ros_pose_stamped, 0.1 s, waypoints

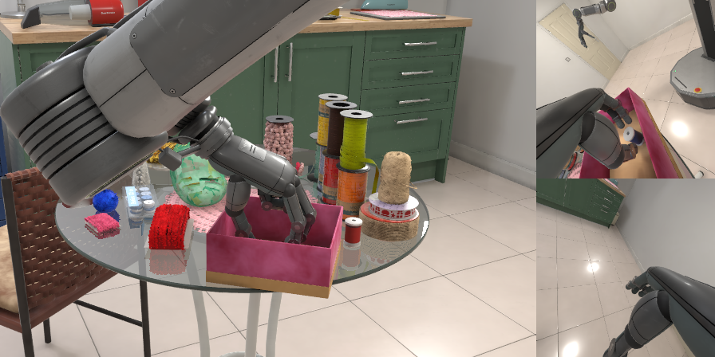R 687 -494 253, 0 0 -100, 100 0 0, 114, tips 18 -13 147, 25 124 148, 5 125 149, -15 125 145, -33 123 122. L 460 544 53, 16 -8 -98, -16 98 -10, 37, tips 18 -28 148, 29 -83 149, 8 -84 148, -11 -48 74, -26 -48 66. Camera -328 319 452, 90 27 -35, 29 -96 3
right_pose: {position: {x: 0.6873, y: -0.4944, z: 0.2530}, orientation: {x: -0.707, y: -0.707, z: 0.001, w: 0.000}}
right_gripper: {position: 0.1142}
right_thumb: {thumb_x: 0.0177, thumb_y: -0.0126, thumb_z: 0.1470}
right_index: {index_x: 0.0251, index_y: 0.1241, index_z: 0.1484}
right_middle: {middle_x: 0.0047, middle_y: 0.1246, middle_z: 0.1491}
right_ring: {ring_x: -0.0149, ring_y: 0.1251, ring_z: 0.1447}
right_little: {little_x: -0.0334, little_y: 0.1229, little_z: 0.1224}
left_pose: {position: {x: 0.4601, y: 0.5445, z: 0.0527}, orientation: {x: -0.084, y: 0.993, z: -0.045, w: 0.075}}
left_gripper: {position: 0.0372}
left_thumb: {thumb_x: 0.0176, thumb_y: -0.0283, thumb_z: 0.1476}
left_index: {index_x: 0.0286, index_y: -0.0829, index_z: 0.1487}
left_middle: {middle_x: 0.0076, middle_y: -0.0837, middle_z: 0.1485}
left_ring: {ring_x: -0.0114, ring_y: -0.0481, ring_z: 0.0744}
left_little: {little_x: -0.0256, little_y: -0.0477, little_z: 0.0655}

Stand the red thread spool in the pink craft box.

right_pose: {position: {x: 0.6879, y: -0.4946, z: 0.2533}, orientation: {x: -0.707, y: -0.707, z: 0.001, w: 0.000}}
left_pose: {position: {x: 0.4782, y: 0.5333, z: 0.0933}, orientation: {x: -0.023, y: 0.995, z: -0.043, w: 0.085}}
left_gripper: {position: 0.0392}
left_thumb: {thumb_x: 0.0177, thumb_y: -0.0273, thumb_z: 0.1477}
left_index: {index_x: 0.0286, index_y: -0.0834, index_z: 0.1487}
left_middle: {middle_x: 0.0076, middle_y: -0.0841, middle_z: 0.1484}
left_ring: {ring_x: -0.0115, ring_y: -0.0478, ring_z: 0.0767}
left_little: {little_x: -0.0253, little_y: -0.0469, little_z: 0.0696}
